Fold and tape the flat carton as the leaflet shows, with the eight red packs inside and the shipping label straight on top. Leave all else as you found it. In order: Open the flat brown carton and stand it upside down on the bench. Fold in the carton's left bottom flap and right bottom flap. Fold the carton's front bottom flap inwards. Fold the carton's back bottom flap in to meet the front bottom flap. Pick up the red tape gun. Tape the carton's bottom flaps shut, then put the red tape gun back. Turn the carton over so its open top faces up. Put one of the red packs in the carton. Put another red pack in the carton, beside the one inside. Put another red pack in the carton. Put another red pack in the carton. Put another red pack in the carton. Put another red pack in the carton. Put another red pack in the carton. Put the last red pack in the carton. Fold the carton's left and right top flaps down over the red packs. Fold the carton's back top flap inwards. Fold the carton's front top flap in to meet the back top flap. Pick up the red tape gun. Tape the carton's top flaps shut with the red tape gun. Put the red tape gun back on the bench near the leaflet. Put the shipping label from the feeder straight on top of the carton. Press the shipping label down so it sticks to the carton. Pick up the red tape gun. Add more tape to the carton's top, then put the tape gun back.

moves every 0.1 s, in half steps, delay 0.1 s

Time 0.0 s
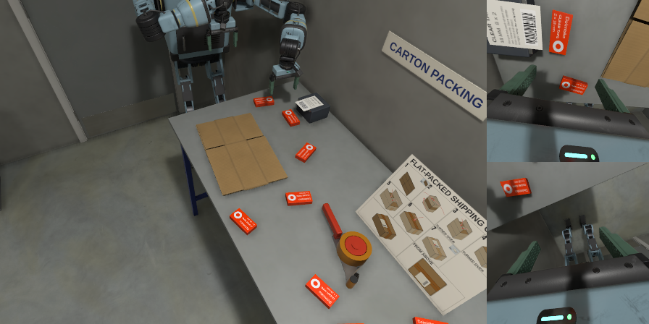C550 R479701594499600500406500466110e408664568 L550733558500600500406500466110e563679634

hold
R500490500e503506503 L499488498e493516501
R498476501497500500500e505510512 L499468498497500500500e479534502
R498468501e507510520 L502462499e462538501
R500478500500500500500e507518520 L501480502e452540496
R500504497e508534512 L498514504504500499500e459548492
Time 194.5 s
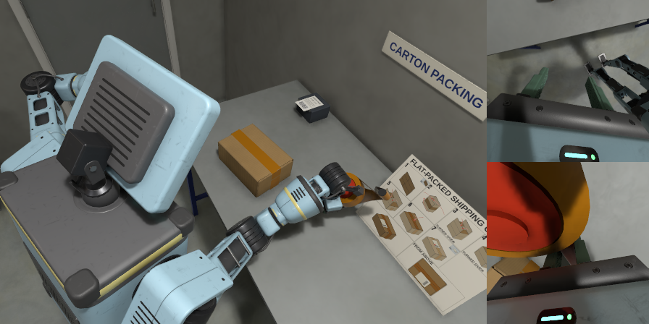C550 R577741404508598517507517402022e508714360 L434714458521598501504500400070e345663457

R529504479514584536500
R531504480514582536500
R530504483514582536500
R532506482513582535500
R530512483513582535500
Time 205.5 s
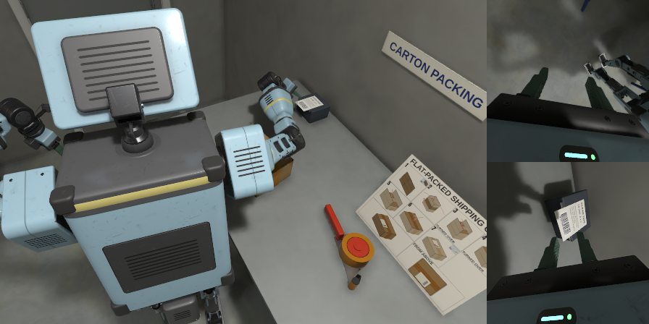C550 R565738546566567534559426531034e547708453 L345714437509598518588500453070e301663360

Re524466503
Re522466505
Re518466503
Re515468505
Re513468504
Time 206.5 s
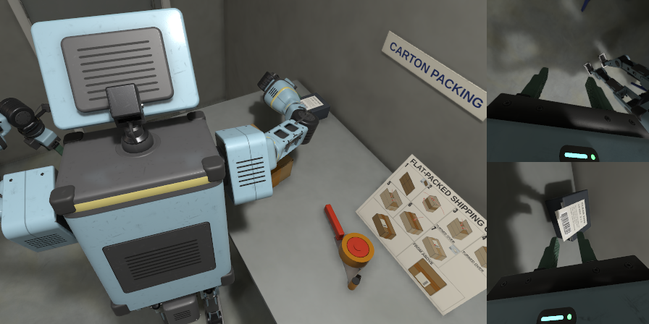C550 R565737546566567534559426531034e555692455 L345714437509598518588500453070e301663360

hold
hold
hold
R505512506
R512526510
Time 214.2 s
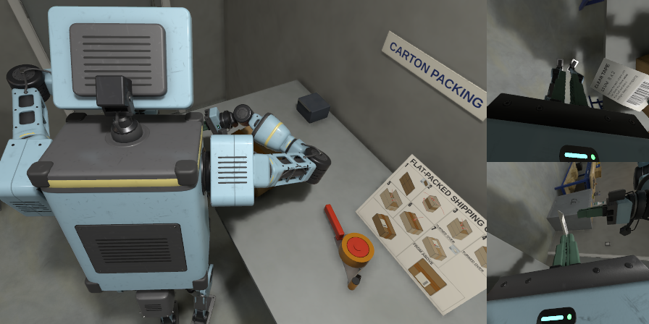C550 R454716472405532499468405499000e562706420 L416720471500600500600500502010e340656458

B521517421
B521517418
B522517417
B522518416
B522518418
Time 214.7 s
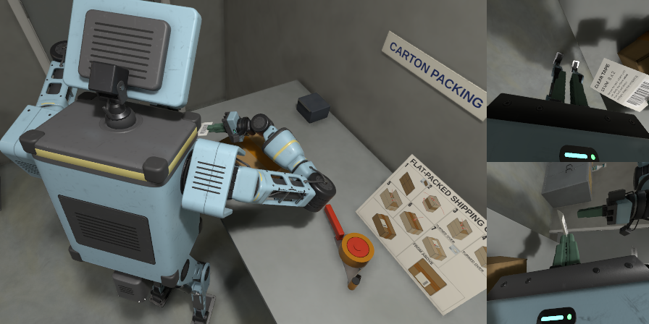C550 R474716474410532529469405510000e559706387 L438720486500600500595500469010e364656501

B521517418
B521516420
B520516423
B519515428
B518514433
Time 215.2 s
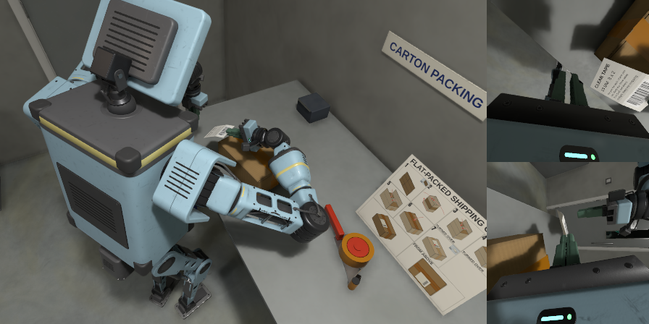C550 R491716470421532553473405518000e550706366 L459720491500600500583500444010e389656523

B517514437
B515512443
B512511451
B510509458
B509508465
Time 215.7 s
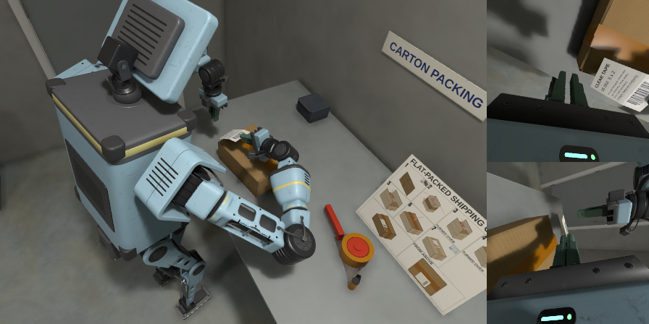C550 R504717464436532570478405524000e536707347 L478720492500600500567500426010e420656540

B507506473
B505504482
B502502491
hold
hold
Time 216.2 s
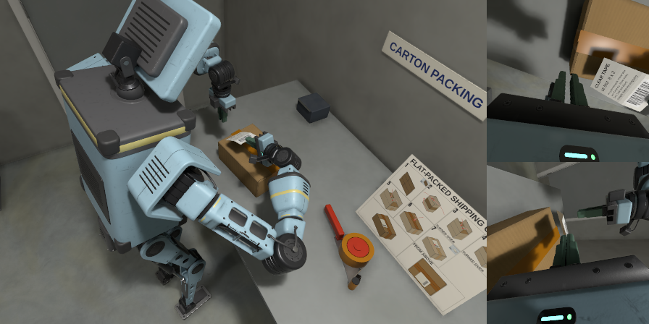C550 R508717461442532574480405526000e532707343 L484720491500600500562500421010e427656543

hold
hold
hold
Re496510502
Re485530506
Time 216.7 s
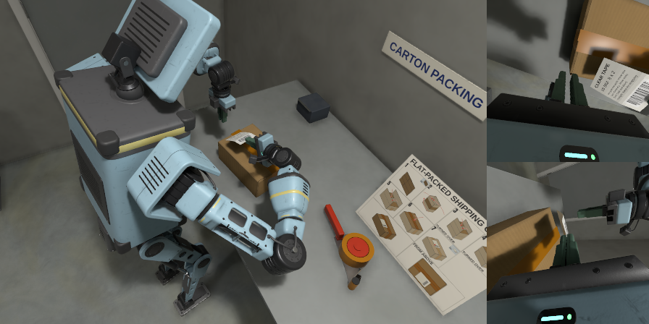C550 R508716461442532574480405526000e532707343 L484720491500600500562500421010e427656543

Re477544510
Re472550513
Re469552516
Re465554521
Re465554526
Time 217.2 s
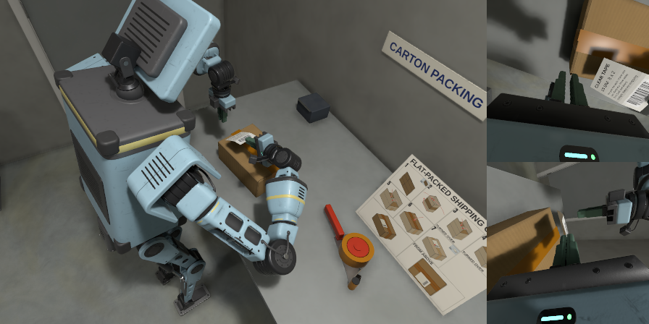C550 R508716461441532574480405525000e526717346 L484720491500600500562500421010e427656543

Re462552529
Re458552533
R500500500e465540531
Re482522516
hold
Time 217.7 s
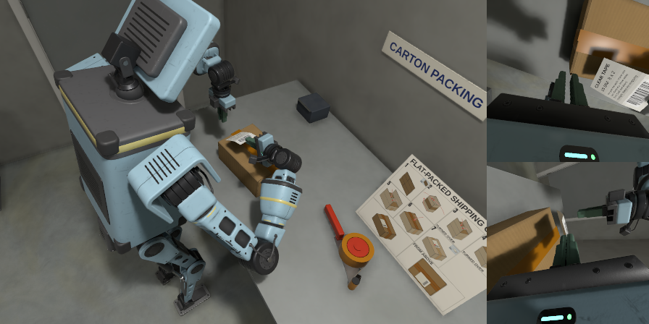C550 R508716461441532574480405525000e516731354 L484720491500600500562500421010e427656543

hold
hold
R503514500 L510508490
R507530498 L524518476
R514550496 L542530457
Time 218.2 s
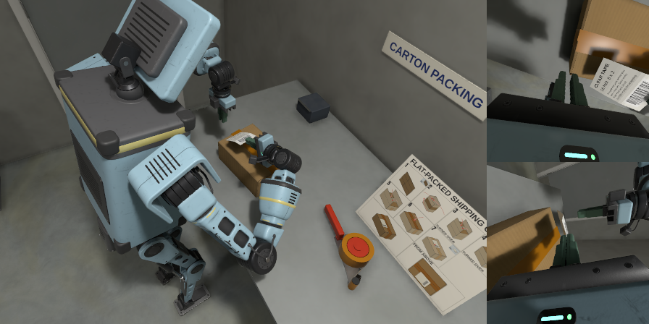C550 R508717461442532574480405525000e515732354 L485721490500600500562500421010e428656543

R519562492 L553536445
R517556488 L547532453
R516542487 L532522469
R514536486 L514510486
R514534483
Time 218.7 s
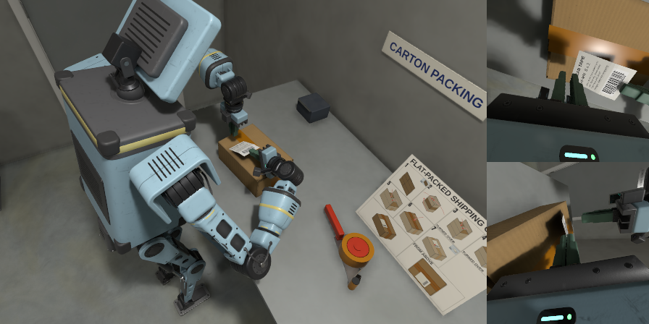C550 R512732458441532574480405525000e510734350 L496729479500600500562500421010e442662533

R512530484 L500500500
R510522487
R505512494
R501504498
hold
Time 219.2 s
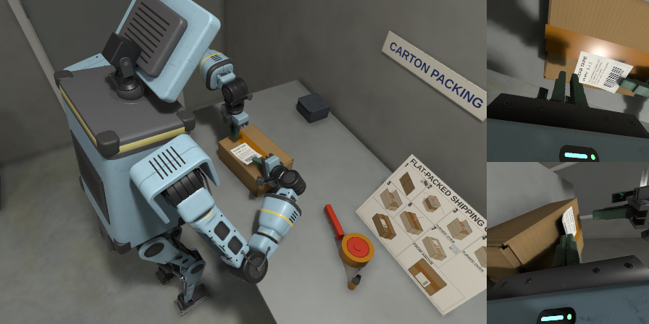C550 R515738455442532574480405525000e509735348 L496729479500600500562500421010e442662533

hold
L509510489
L517524478e523508477
L525538469
L529542467
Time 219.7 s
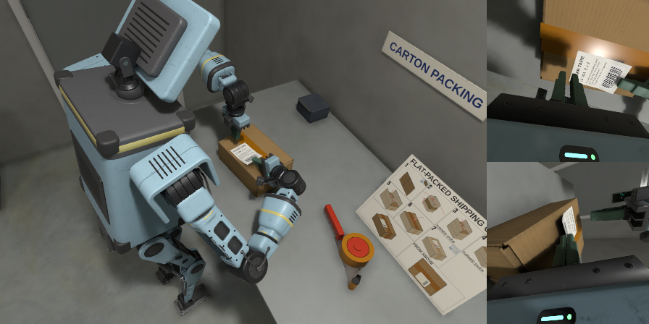C550 R515738455442532574480405525000e509734348 L498732476500600500562500421010e446664529

L520542475
L510534487
L504528495
L501522498
L500514500
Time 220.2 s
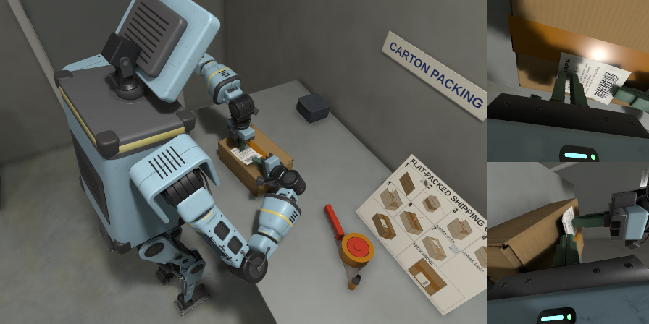C550 R515738455441532574480405525000e509734348 L502741471500600500562500421010e450669525

hold
hold
hold
R500500500501500498510
R500500500501500498509
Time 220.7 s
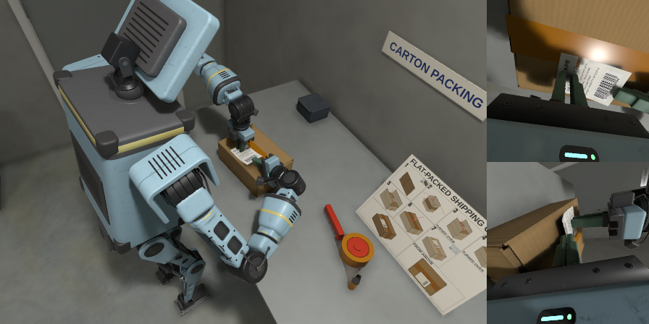C550 R515738455441532574481405526000e509734348 L502742471500600500562500421010e450669525

hold
hold
R502498497
R510494487
R523488475 L502508501
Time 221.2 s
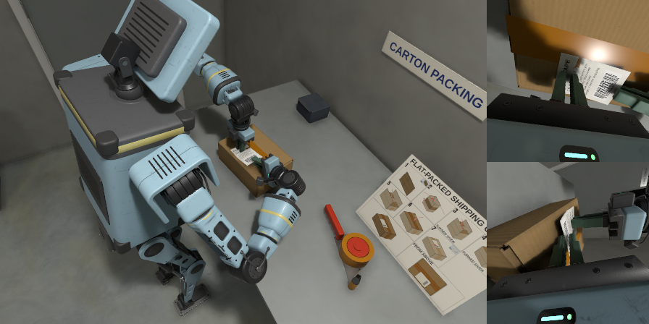C550 R515738454442532575480405525008e509734347 L502742471500600500562500421010e450669525

R536480457 L502498501
R549474442 L505486497
R560466427 L517480478
R567462415500500500540 L528484461
R569460409499500502540 L527500463e527498463
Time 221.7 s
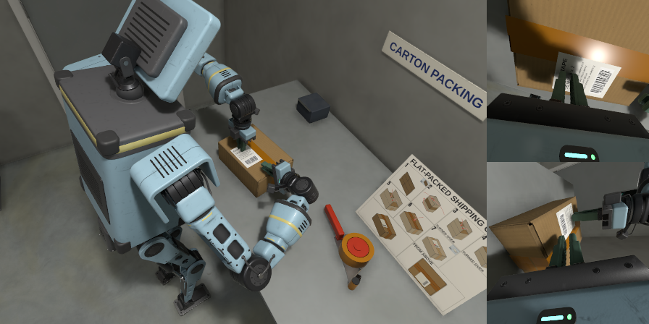C550 R525732442442532575480405525008e511729340 L504739469500600500562500421010e451668524

R564464415499498502537 L519516476
R548472439 L509524492
R531482464 L501524498
R512492484 L499514502
L499510502
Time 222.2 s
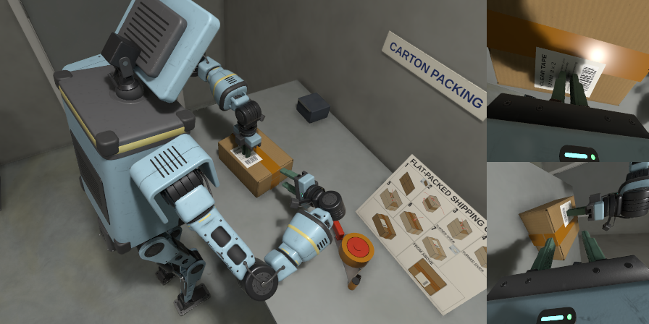C550 R540724423441532574480405526051e515721332 L508742464500600500562500421010e455670518

R503502500 L499500502
L502486497
L517478478
L531480461
L527500463
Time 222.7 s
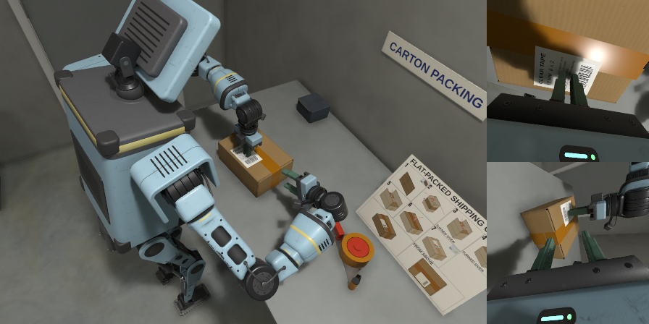C550 R540723422441532574480405526051e515720332 L510739462500600500562500421010e456669516

L517518478
L506526492
L501522498
L500512500
L502512501
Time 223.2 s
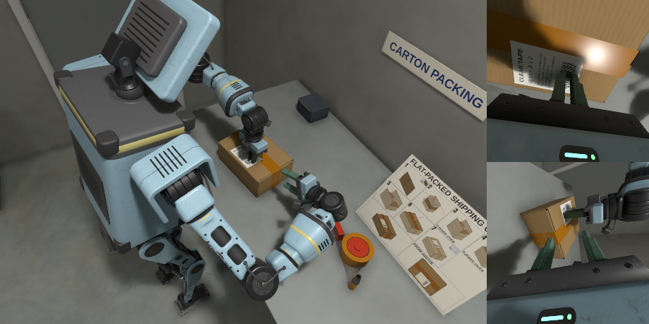C550 R540723422441532574480405526051e515720332 L514742456500600500562500421010e460671510

hold
hold
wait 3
R504500501
hold
hold
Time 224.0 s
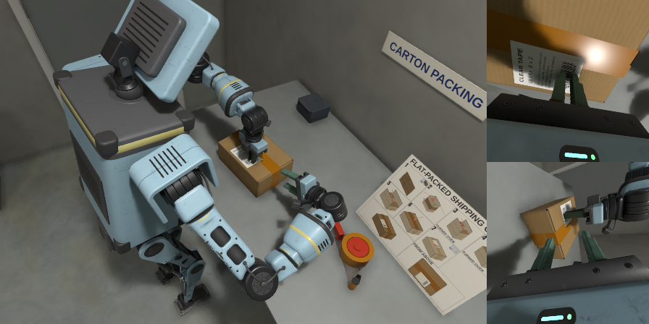C550 R540723422441532574480405526051e515720332 L514742456500600500562500421010e460671510

hold
L502498501e502490501
Re501494493 L499480504500502500540
L493448515501512498540
L482426532500526497540
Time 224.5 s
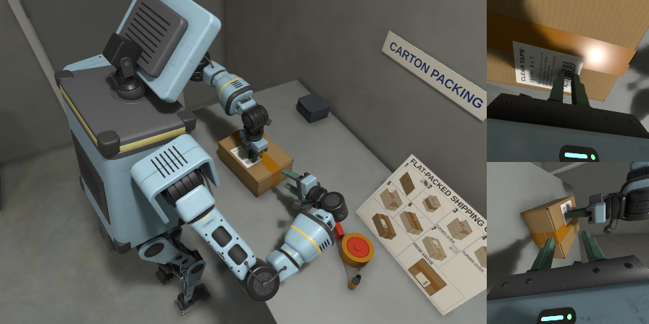C550 R541723422441532574480405526051e515720332 L514739457500600500561500420021e460669510

L466446560498550493540
L453472585497574490527
L445488596500582490500e421490598
L445488596500584490500e412490589
L446488595500584490500e404496583
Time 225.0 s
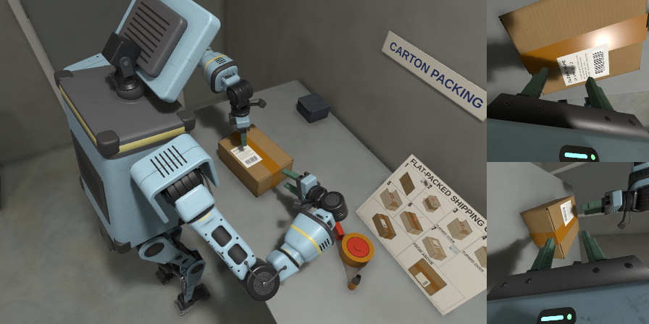C550 R541724423441532574480405526051e516720332 L502728476508600497507497400070e446663529

L447486590499582489500e399500573
L448492586500578490500
L455490577500570490500
L467494555501552493500
L480496535500532497500
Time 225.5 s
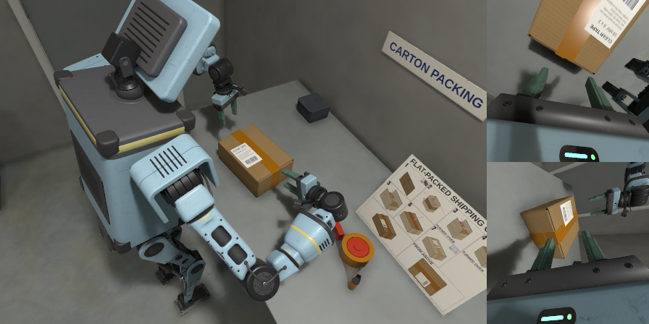C550 R540723422441532574480405526051e516720332 L489725499514598489441499419070e420663548

L490500515
L499500504502504501500
hold
L500500500
R500502500500502500509 L496500502500498500500
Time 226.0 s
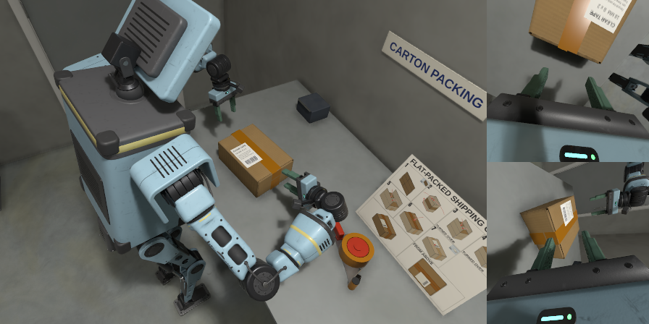C550 R541723422441532574480405526051e516720332 L488724502513599488433500426070e415664550

R504502498492508507500 L484496513500492500500
R509504495485514516500 L471492528498486499500
R517506491471524531500 L441484553500474497500e419488523
R526512487457536545500 L415478576500462497500e382486524
R531512484450544554500 L397472589498456499500e357492517
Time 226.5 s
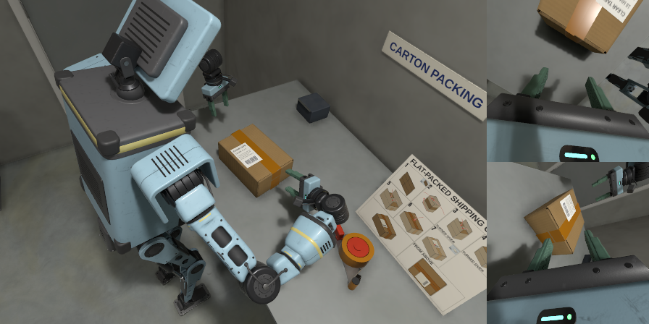C550 R544725421448536577507412546060e516716328 L476721513516598491448501414070e398662554

R532514482447548558500 L391472593498454499500e351500505
R532516482446548559500 L397474589498456499500e358504493
R533518480445548561500 L406476584498458499500
R536514480445548561500 L428480563500468500500
R533516480443548559500 L453488540500480500500
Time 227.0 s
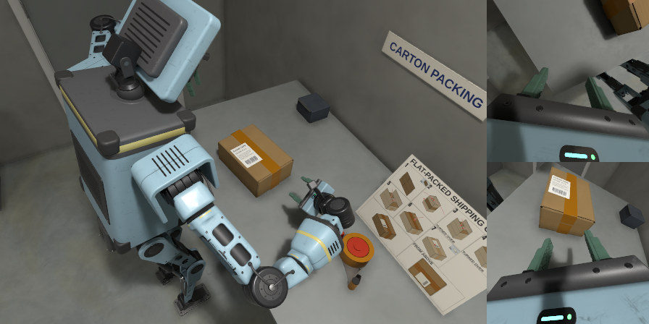C550 R552729416457548576564457563060e519706322 L452714534521598496482500402070e367663553

R533516480443548559500 L480496520
R533516478446548559500
R531516476446548559500 L502500501500500503500
R529514477443550559500
R527514478443550559500
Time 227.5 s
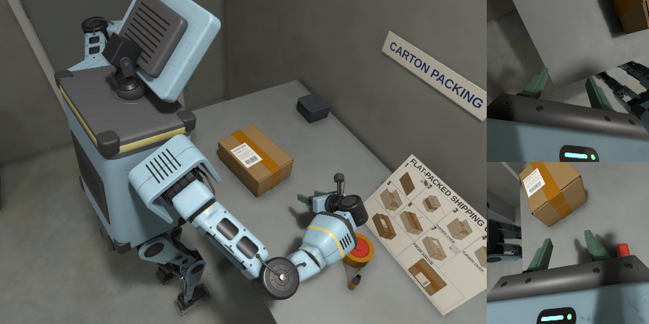C550 R562733410457564564590536525060e526697325 L447713537520598498488500401070e360664551

R527514478447550558500
R530512481455560557500
R534510483465570551500e501484493
R535512484469576546500
R535512484468576544500
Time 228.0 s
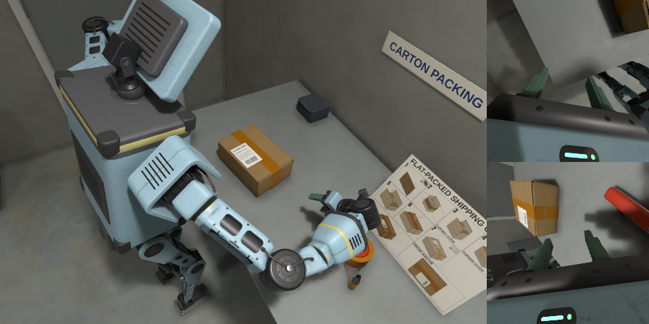C550 R569736405458567562561571464060e529696328 L448713537520598498488500401070e360664551

R534514483470576545500
R536512483470578545500
R536512483469578546500
R536512480469576546500
R535514479470576545500
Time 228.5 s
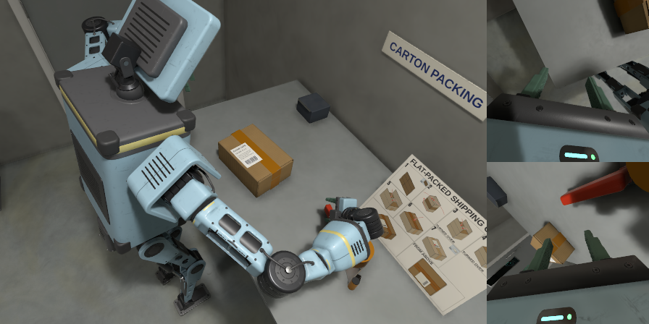C550 R580740400477573565480561424060e527691323 L447713537520598498488500401070e360664551

R535516479468578544500
R535514479468578544500
R532514479470576545500
R529514479471572543500
R528512481473566540500
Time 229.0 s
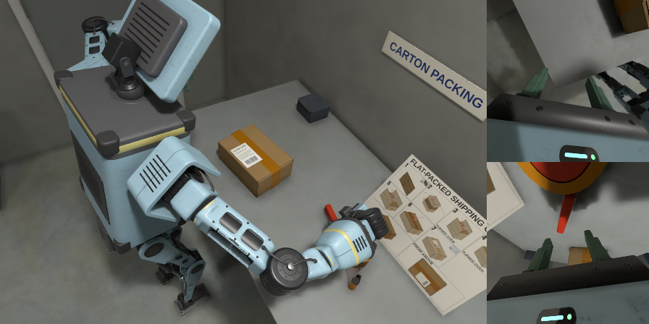C550 R588744394487583554415518451060e529690326 L447713537520598498488500401070e360664551

R521508486479550530500
R512506491488532519500
R504504495494516508500
hold
R500500500
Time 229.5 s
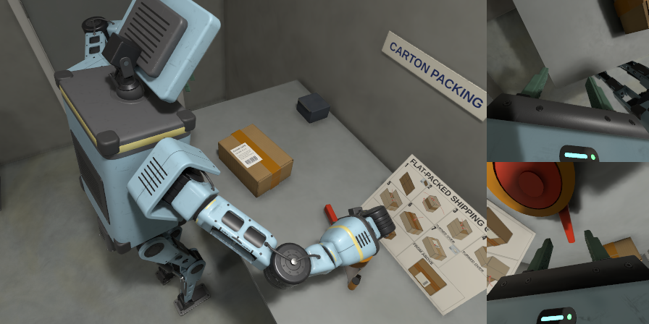C550 R592745392487587548403500474060e531690328 L448713537520598498488500401070e360664551

hold
hold
R500512503
R499526504500502500500e502504504
R498546506e501510508
R499558507500504500500
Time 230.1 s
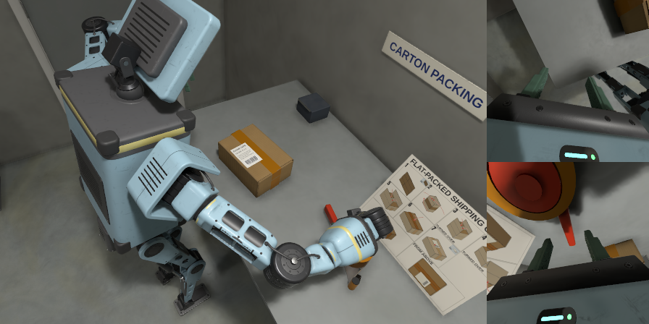C550 R591749393488587548403500475060e531691329 L447713537520598498488500401070e360664551

R498564509
R497560510
R498546509
R499532507
R499516504
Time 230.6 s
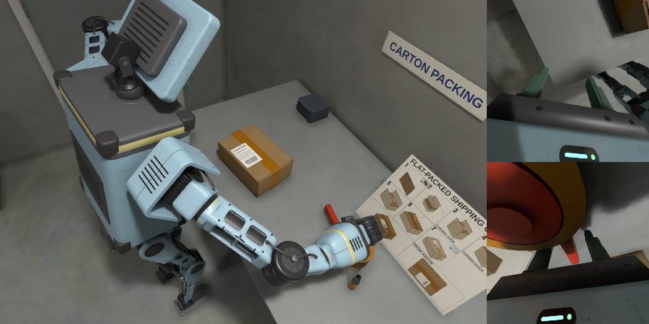C550 R591764395488587548403500476060e531697333 L448713537520598498488500401070e360663551

hold
hold
R501498498500500500460
R500500500500500500460
R500500500500500500460
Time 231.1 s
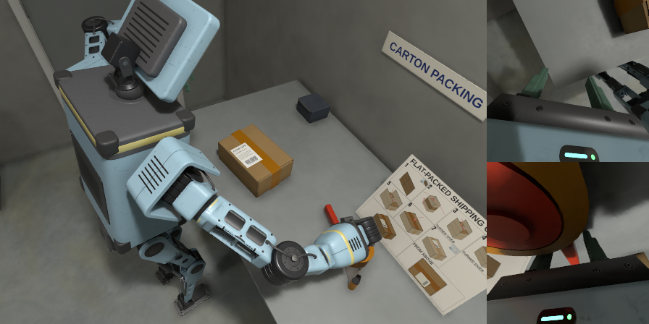C550 R591765395488587548403500476047e531698333 L447713537520598498488500401070e360663551

R500500500500500500460
hold
hold
hold
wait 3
R500480500 L510502487500502500526
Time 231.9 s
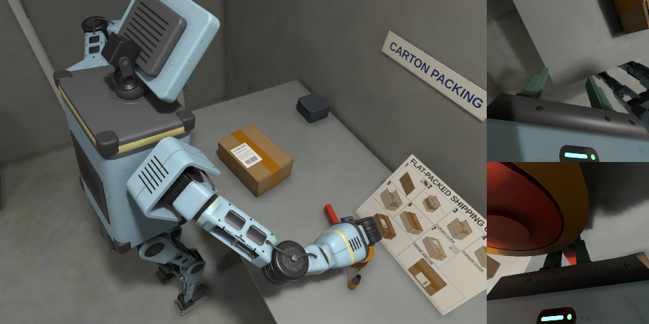C550 R591765395488587548403500476022e531698334 L448713537520598498488500401070e360663551

R500456500 L525502471500506503500
R503420500 L546502447502512504500
R501398498 L568504426502516507500
R501410498 L580506411503518510500e637476514
R501440498 L588508404504522511500e652474500
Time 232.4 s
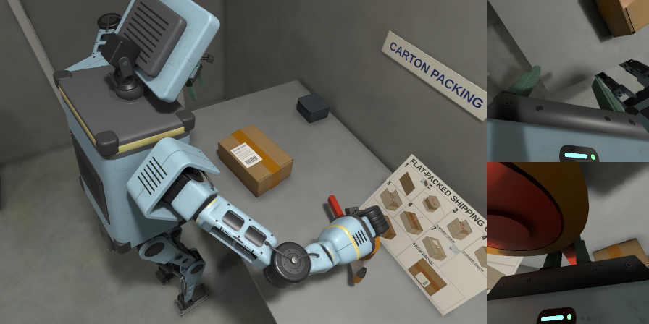C550 R591746395488586549403500476022e531690329 L461714522515599497477501403096e383660555

R500472500 L591506401503522510500e656480486
L589504400504522508500e650484471
L588508401503522510500e647490455
L587504403503522510500e640492442
L583504408504520508500e625498435
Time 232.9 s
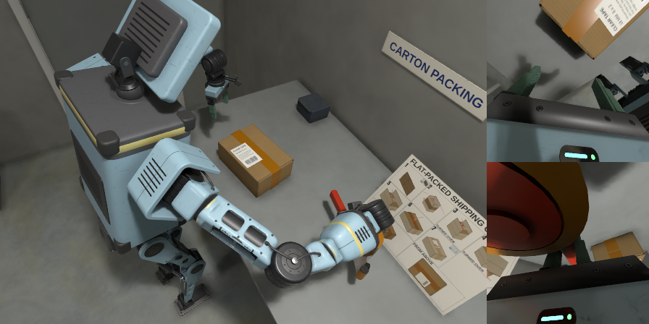C550 R591742395488586549403500476022e531689329 L483716498505600498459501409096e416656549

L574506416502520507500e607502432
L554502438502514504500
L532502462500508503500
L515504484
R498498499497500498500
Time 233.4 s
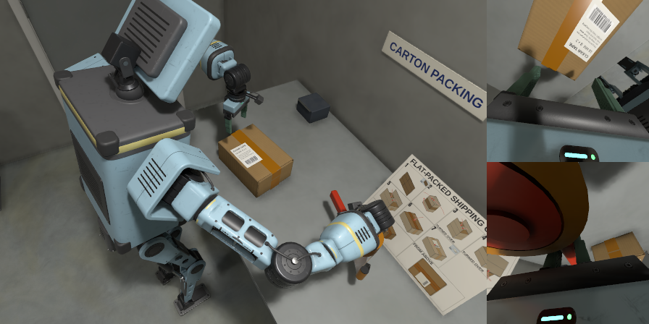C550 R591743395488586549403500476022e531689329 L498717481499600500448500415096e441656533

hold
hold
hold
hold
L499498502
hold
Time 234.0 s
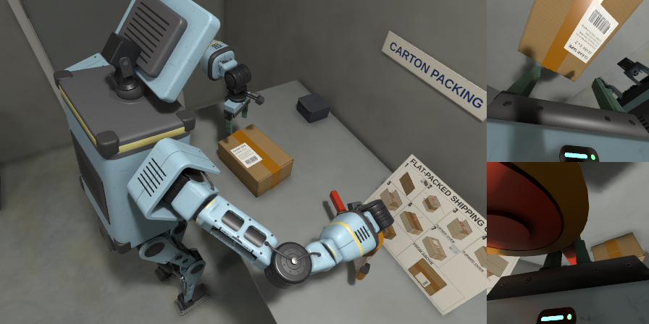C550 R591743395488587549403500476022e531689328 L498717481500600500448500415096e441656533

hold
hold
B500501498
B501506492
B503513484
B504519475
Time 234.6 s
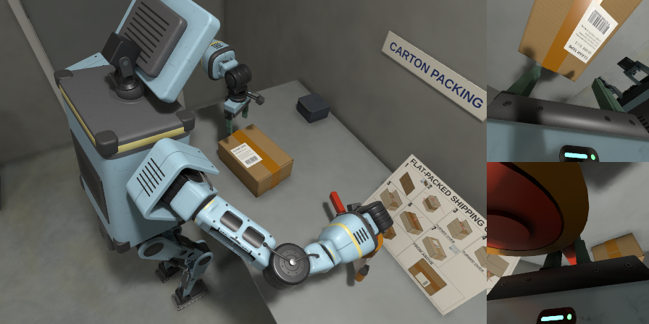C550 R590743394489587549403500478022e530689328 L499717481500600500446500416096e442656534

B506525468
R499496502 B507529462
B508532457
B508534454
B508534455
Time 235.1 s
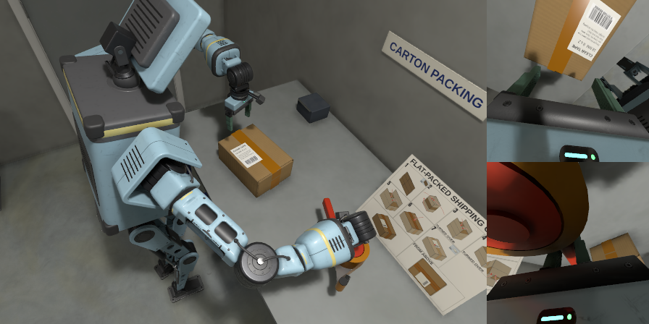C550 R577743384497587550400500493022e507689329 L501717485500600500434500425096e453656545

B508533456
B508531459
B507528463
B506523469
B504518476
